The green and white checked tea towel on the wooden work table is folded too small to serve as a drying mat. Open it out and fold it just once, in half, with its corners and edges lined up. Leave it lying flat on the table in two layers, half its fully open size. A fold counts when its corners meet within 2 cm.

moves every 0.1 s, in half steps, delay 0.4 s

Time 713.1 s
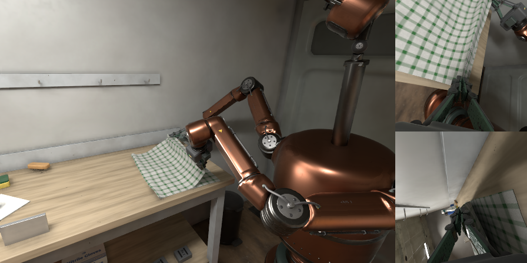C519 R465619554407525474524597507002e577536544 L510616460514580559574452548002e560595361

R505504503 L504504499
hold
hold
hold
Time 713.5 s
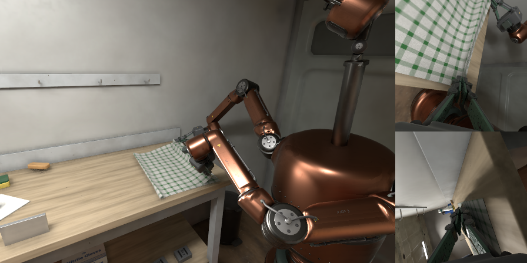C519 R473627559408526472525597508002e572538545 L517625464523574563568441544002e561605361

hold
hold
hold
hold
R483484491 L486484489498498507500
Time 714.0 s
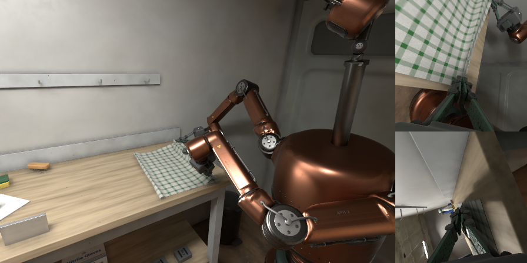C519 R474628559408526472525597508002e571539545 L517626464523574563568441544002e561605361

R465468479500502500500 L468466478494498514500
R439444464500504500500 L443442465489498524500
R424432454500506500500 L430426454484498532500
R414422449501508502500 L420416451482498537500
R409420446501508502500e506476484 L416414448480498539500
R409418446e502480487 L416414448480498539500
R409416446499506502500e496484487 L414414449480498539500
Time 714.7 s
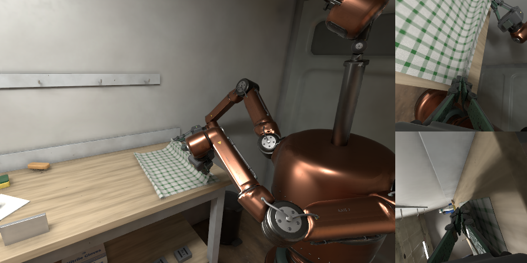C519 R469624556407526472525597507002e572537544 L513622461517577562571447546002e560601360

R411418445499506502500e487486485 L414412449482498539500
R411418445499508502500e480488483 L413414447483498541500
R409420446e476490484 L414414444483500541500
R409418446501506502500 L415416446484500543500
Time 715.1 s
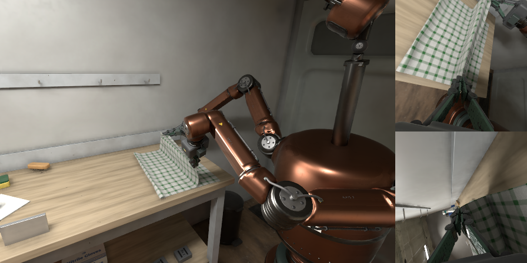C519 R453611547406525476524597507002e572532541 L499608453499585553580469551002e559586361

R409420446501506502500 L412416445483500541500
R409418446501506502500 L412416445483500541500
R411420445501506502500 L412416445483500541500
R413420447501506502500 L417418448485500540500
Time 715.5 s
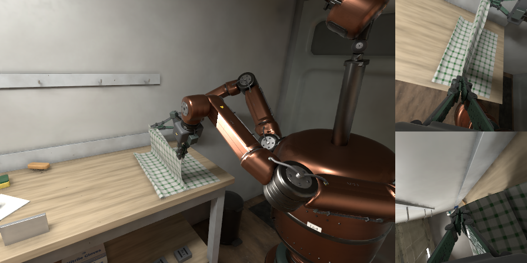C519 R438597538405524479524597505002e569530538 L484594445479587545584492554002e560573362

R426432455499506502500 L427430453488500535500
R444448467 L445446464490500528500
R484480490 L481478485495498512500
R521510513 L517508509499498498500e497500490
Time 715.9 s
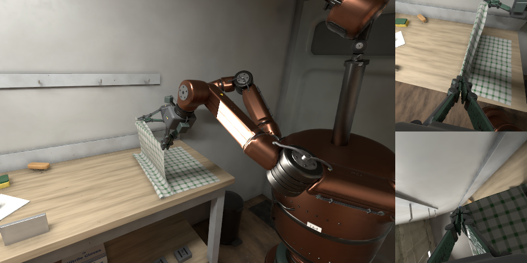C519 R422583529405524482523597505002e562527533 L469580436460584537583517553002e562563365

R558540535500498500500 L550540529506498484500
R579556547500496500500e558522556 L571556541507498475500
R589566553502494499500e562522552 L580568545510498470500
R593570553 L583570546511500467500
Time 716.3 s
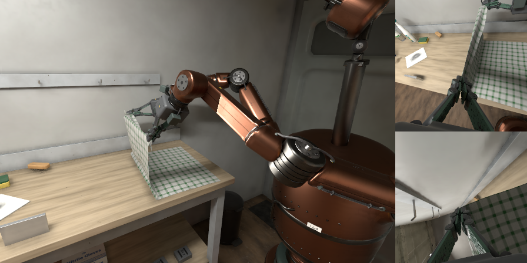C519 R411574522404523484523597504002e554524525 L459570430447578532579533551002e563558367

R594572555499494498500 L586570549511500466500
R594572555499494498500 L585570547511500466500
R594570555 L586572549511500466500
R593572553499496498500 L585572546511500467500
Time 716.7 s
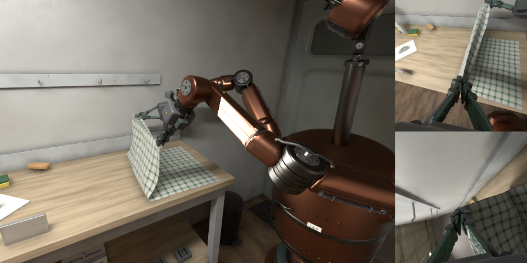C519 R422582529404523483523597504002e563527533 L469578436455583534582522553002e562563364

R586572549499496498500 L580572543510500470500e493548492
R580572545501494498500e518518520 L572572539508500472500
R573572541502494499500 L567574534509502474500
R570574539502494499500 L564574533509502474500
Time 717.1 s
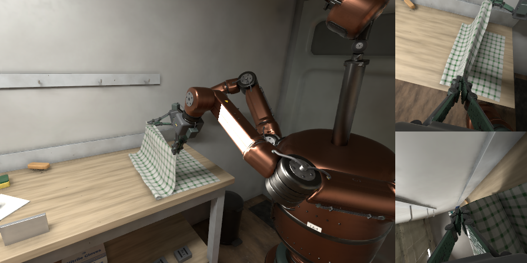C519 R437594538405524480523597505002e571529537 L483590444471587540584503554002e561571362

R568574538499494498500 L562576532510502476500
R567574536499494498500 L562576532510502476500
R567574536 L562576532508502477500
R565574535500496500500 L560572532508502479500
